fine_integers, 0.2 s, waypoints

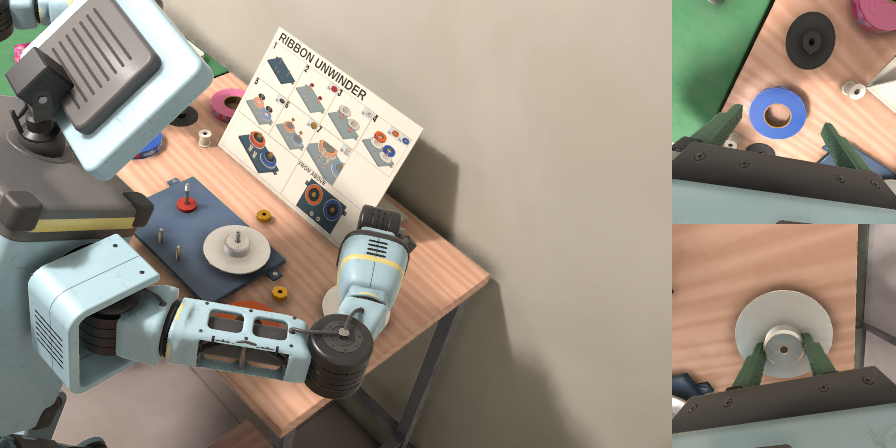R 546 -354 880, 0 0 -100, -3 -100 0, 51. L 538 320 960, 0 0 -100, 35 -94 0, 110. Base. Camera -331 -908 2054, 58 43 -69, 70 -70 15
54604,-35415,88013,31409,-427,-30,5090,53846,31965,95985,-30911,-5507,43,11000,0,0,0

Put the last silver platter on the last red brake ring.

54521,-34792,91900,31413,-438,-13,4092,53812,31993,96011,-30915,-5508,34,11000,0,-1,0
